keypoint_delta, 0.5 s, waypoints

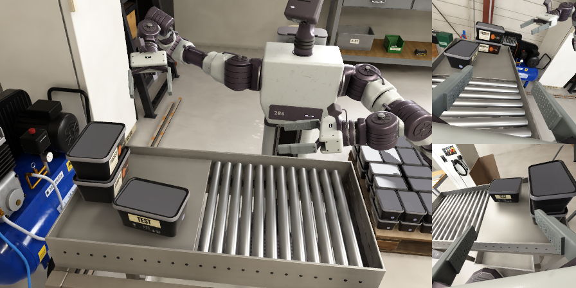R -193 522 1000, 13 48 -87, -99 3 -13, 104. L 187 538 785, -93 27 26, 28 4 96, 104. Camera 736, 1 58 81, 100 -1 0

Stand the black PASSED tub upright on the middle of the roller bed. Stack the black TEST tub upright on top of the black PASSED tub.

R433515446453543498452538554 L333555399510547486519547483
